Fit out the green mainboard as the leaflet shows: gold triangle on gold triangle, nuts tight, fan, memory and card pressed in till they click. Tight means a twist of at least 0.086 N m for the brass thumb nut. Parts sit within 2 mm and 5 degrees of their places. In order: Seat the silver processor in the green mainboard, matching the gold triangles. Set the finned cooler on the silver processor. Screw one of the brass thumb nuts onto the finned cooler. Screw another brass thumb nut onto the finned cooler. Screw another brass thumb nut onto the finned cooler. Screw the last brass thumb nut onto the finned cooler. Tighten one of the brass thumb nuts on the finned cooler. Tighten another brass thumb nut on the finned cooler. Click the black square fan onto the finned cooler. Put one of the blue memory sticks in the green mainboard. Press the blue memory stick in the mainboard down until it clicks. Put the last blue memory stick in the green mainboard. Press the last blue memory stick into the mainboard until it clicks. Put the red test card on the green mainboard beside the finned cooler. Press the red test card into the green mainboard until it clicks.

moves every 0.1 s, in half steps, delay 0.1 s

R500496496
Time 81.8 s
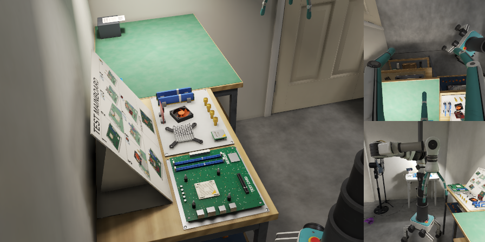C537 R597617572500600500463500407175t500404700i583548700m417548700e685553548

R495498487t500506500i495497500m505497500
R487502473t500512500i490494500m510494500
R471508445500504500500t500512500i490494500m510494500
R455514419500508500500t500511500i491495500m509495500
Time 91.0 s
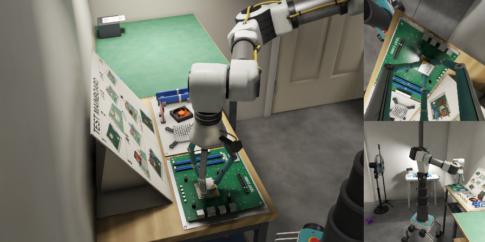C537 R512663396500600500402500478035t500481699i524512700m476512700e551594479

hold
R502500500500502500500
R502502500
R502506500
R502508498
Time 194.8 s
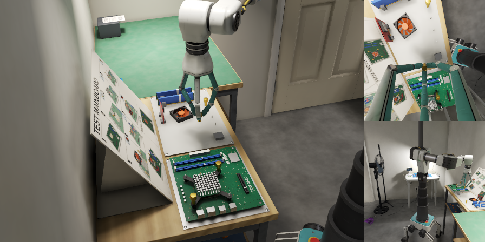C537 R507648447500600500591500459010t500489699i510506699m490506699e562573518

R479498406500372500500
R479498404500372500500
R481498404500372500500
R479498400498376500500
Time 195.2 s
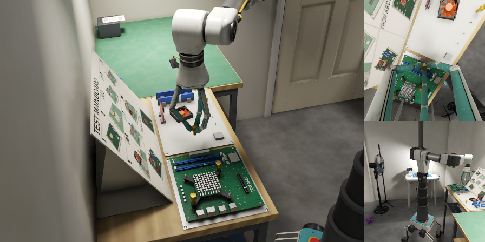C537 R504648433500600500598500522010t500489699i510506699m490506699e556572508

R478502391498390502500
R475508383500410502500
R478516393500442502500e469504401
R482522414
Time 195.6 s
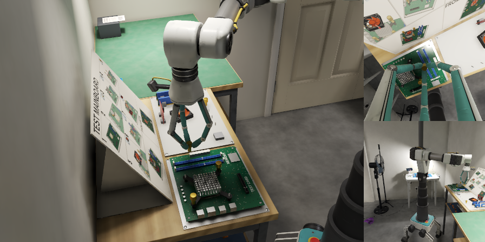C537 R499649413500600500560500580010t500489699i510506699m490506699e548572488

R491524447
R497524472
R499520490
R500514496i488491495m514490494
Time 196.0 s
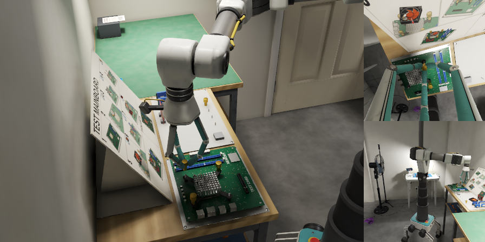C537 R497653404500600500554500584010t500489699i510506699m490506699e547574482

R502508498
R502504498
hold
hold
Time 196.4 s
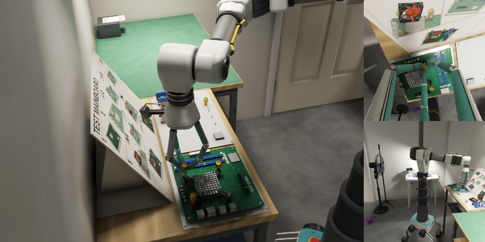C537 R497655404500600500554501584010t500488699i510506699m490506699e547575482

hold
R502500500
R502502500
R502506500
R502508500
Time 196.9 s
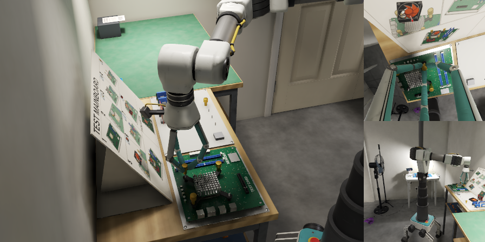C537 R497656404500600499554501584010t500488699i510506699m490506699e547575482

R502510500
R502512498
R502510498
R502508498
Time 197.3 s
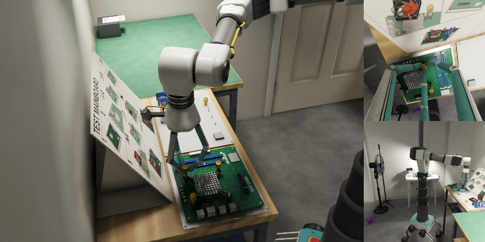C537 R497658405500600499554501584010t500488699i510506699m490506699e547576482

hold
hold
hold
hold
R500500498500546500500
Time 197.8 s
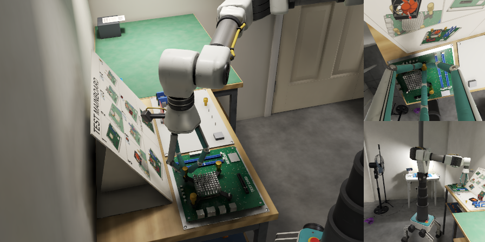C537 R497658404500600499554501584010t500488699i510506699m490505699e547576482

R500500498500592500500
R500500498500628500500e500512496
R500500498500638500500
R500498498500642500500
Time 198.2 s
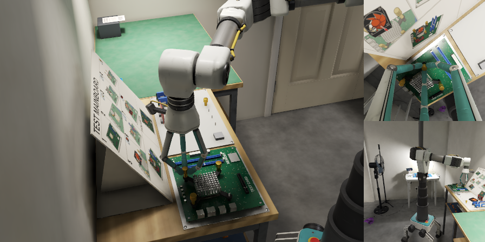C537 R497658404500600499588501548010t500488699i510506699m490506699e547578482

R500500498500644500500
R500500498500644500500
R502500498500644500500e502518496
R502498498500642500500
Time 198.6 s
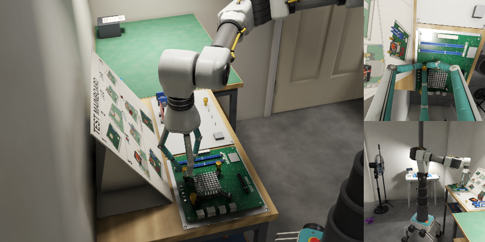C537 R497659404499600500595500468010t500488699i510506699m490506699e548581482

R500500498500642500500
R502500498500642500500
R502500498500644500500e503522492
R502500498500644500500
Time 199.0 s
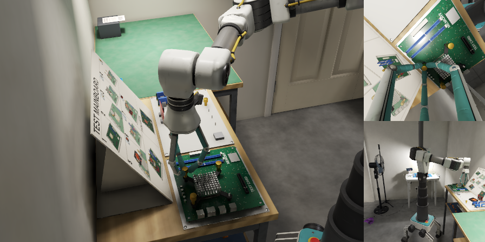C537 R497659404500600500541500409010t500488699i510506699m490506699e548584481

R502500498500644500500
R502500498500642500500
R500500498500642500500e505526490
R502498498500642500500
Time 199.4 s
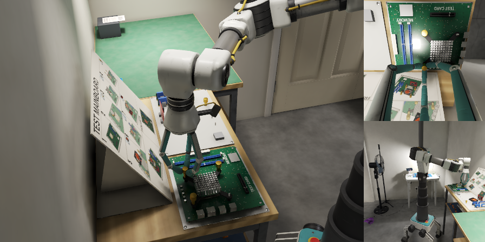C537 R497659404500600500452500412010t500488699i510506699m490506699e549590480

R502500498500644500500
R502500498500644500500
R502500498500644500500e509532489
R502500498500644500500
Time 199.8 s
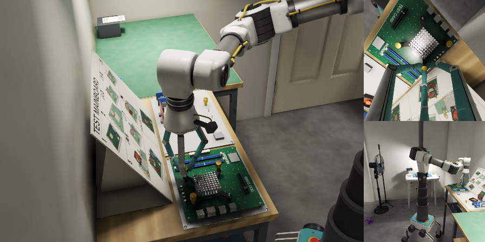C537 R497659404500600500406500466010t500488699i510506699m490506699e550593479

R502500498500642500500
R502500496500642500500e505514494
R502500496500642500500e502508496
R500498496500644502500e498494502
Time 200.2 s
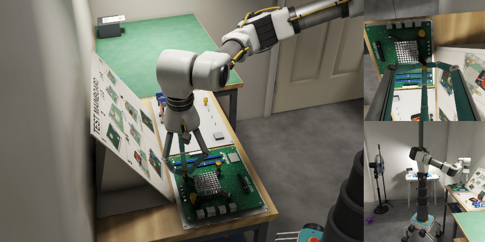C537 R497659404500600500416500555010t500488699i510506699m490506699e552598477

R502500496500644502500e500500502
R500500496500644500500
R500500498500636500500
R500500496500598500500
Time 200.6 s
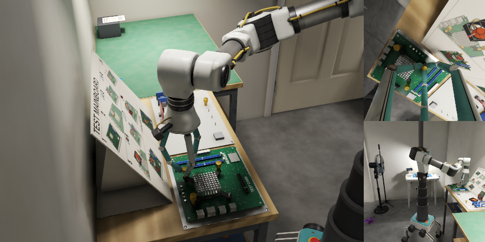C537 R497659404500600500474500597010t500489699i510506699m490506699e552599477

Re503510494
hold
hold
hold
